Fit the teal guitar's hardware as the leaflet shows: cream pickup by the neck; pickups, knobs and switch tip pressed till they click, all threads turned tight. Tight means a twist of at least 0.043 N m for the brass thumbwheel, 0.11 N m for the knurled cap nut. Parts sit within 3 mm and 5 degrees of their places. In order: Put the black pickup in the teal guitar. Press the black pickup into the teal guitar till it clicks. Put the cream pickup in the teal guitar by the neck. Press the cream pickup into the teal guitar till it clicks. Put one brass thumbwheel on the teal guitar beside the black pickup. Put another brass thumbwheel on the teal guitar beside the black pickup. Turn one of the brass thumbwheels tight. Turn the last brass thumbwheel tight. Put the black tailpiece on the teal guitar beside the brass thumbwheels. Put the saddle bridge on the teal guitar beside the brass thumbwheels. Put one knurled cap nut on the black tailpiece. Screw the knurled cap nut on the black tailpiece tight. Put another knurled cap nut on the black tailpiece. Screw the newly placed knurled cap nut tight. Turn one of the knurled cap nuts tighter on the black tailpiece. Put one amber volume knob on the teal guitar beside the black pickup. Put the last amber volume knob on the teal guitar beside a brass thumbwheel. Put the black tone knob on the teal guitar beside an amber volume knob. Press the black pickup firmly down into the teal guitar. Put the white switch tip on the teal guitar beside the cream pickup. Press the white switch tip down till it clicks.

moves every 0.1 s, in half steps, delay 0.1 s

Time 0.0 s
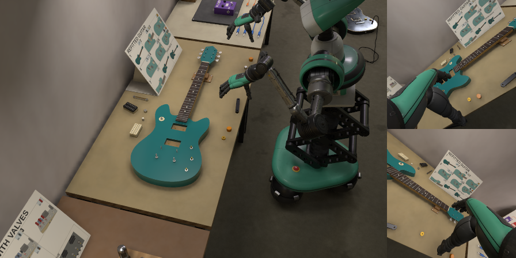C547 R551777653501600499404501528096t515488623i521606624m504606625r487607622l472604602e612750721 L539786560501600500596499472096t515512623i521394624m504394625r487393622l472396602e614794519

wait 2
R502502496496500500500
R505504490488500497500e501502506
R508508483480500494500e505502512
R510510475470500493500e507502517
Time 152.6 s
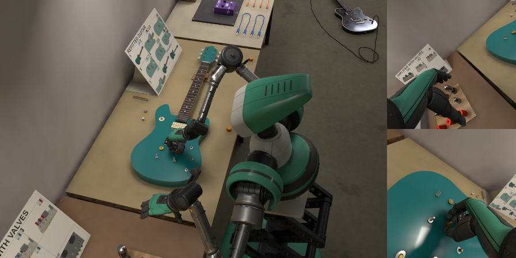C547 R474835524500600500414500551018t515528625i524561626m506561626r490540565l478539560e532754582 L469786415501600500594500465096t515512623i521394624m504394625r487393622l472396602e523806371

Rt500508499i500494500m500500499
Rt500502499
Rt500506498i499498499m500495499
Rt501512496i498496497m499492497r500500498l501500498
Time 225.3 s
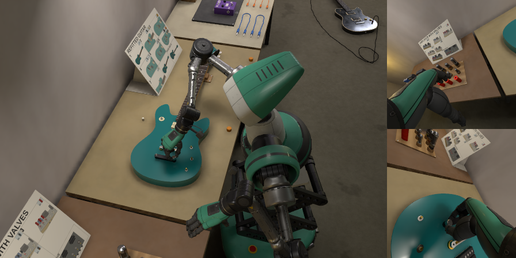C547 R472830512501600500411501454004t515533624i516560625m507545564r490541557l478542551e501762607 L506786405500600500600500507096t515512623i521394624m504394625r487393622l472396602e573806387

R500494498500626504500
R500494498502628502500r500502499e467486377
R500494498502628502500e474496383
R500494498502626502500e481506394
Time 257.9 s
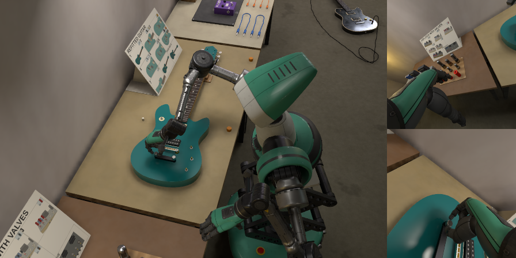C547 R452829517501600501401501517011t514529623i515565626m507545563r490543556l478542551e504765595 L516786402500600500600500508096t515512623i521394624m504394625r487393622l472396602e584806385

R500502502500380498500t501499501m500499504r500498506l501498505e535526581
R498500502498390498500t501499501m499500506l501499503
R498500502498400500500m499500505r500500503l501499506
R500500500498408498500t500499500m500500505r500500502
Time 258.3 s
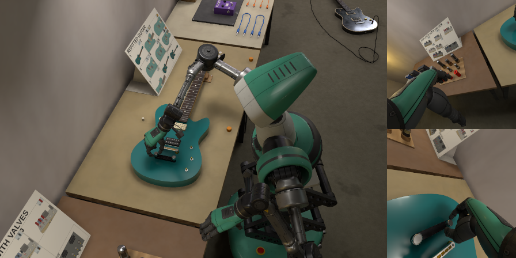C547 R452829517500600501420501441012t515528624i515566626m506543570r490540562l479540555e510771607 L516786402500600500600499508096t515512623i521394624m504394625r487393622l472396602e584806385

R500500500498410498500r500500502l500499504
R500500498498408496500i499500500r500500502e483570492
R500502498498404496500r500500502e472590473
R502504500498392496500r500500502
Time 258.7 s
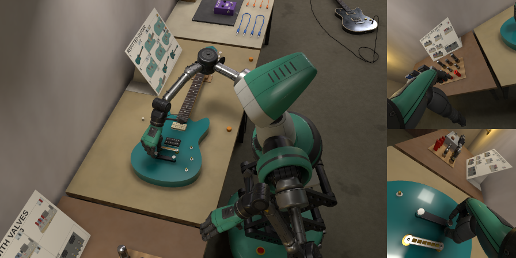C547 R452829517499600501462501407012t515527624i515566626m507543573r490540564l479539559e508778607 L516786402500600500600500508096t515512623i521394624m504394625r487393622l472396602e584806385

R500502500498380496500t500504500i500495500m499501501
R502500498500372498500t500505500i501494500
R502498496500384498500t500505500i501494500m500500501
R502498498500426498500t500504500i501494500
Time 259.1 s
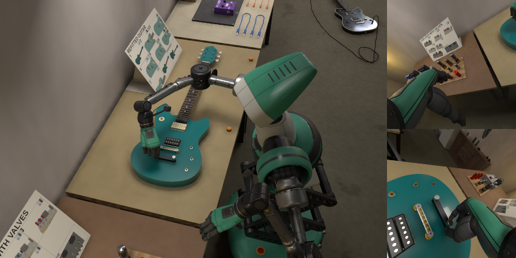C547 R452829517499600499549500413007t515531624i515562626m506544574r490540566l479539560e498790588 L516786402500600500600500508096t515512623i521394624m504394625r487393622l472396602e584806385

R502498500502468498500t500501499i500497499
Rt500506498i501493497m500500498r500500499l500501499
R502500502502510500500t500511497i502488496m500500497r500500497l501500497
R502500502502550500500t500513496i502486495m500500497l501500497e515496554
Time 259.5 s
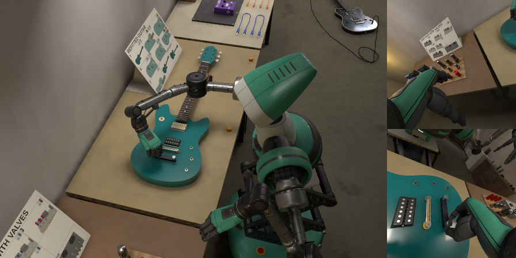C547 R452829517500600499568500427007t516531624i515561626m506543574r490540566l478539559e497790583 L516786402501600500600499508096t515512623i521394624m504394625r487393622l472396602e584806385

R502500502502592500500m500500497r500500497l501501497
R502498504500614502500t501512496m500500497r500500497l501500497
R502498502498618502500m500500497r500500497l500500498e546482596
R500498502498614502500t504511497m500500497r500500497l500500498
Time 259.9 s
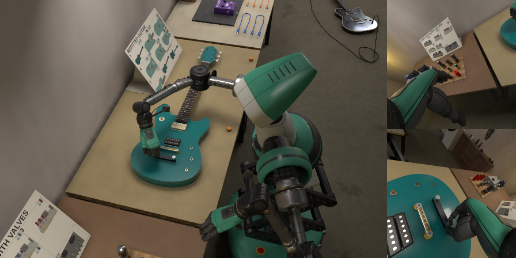C547 R452830517500600501523501403004t513533624i516559625m507544570r491540562l479540555e501789597 L516786402501600500600499508096t515512623i521394624m504394625r487393622l472396602e584806385

R502496500498610502500i502488496m500500497r500500497l500500498
R502496500498604502500
R502496500498600504500m500500497r499501498l500501498
R502496500500602502500
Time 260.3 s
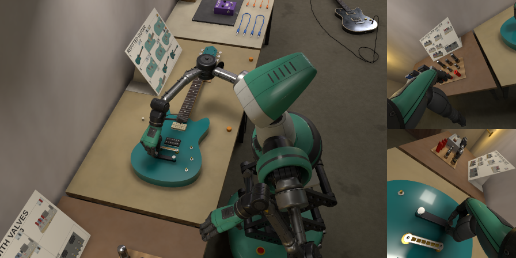C547 R452830517501600501451501413003t514533624i516559625m507544567r491540558l479539553e508783608 L516786402501600500600499508096t515512623i521394624m504394625r487393622l472396602e584806385

R502494498500608502500e486486477
R502494496500614504500t503510497m500501498r500502499l500501499
R502494496500616504500
R502494496500618504500e459482418
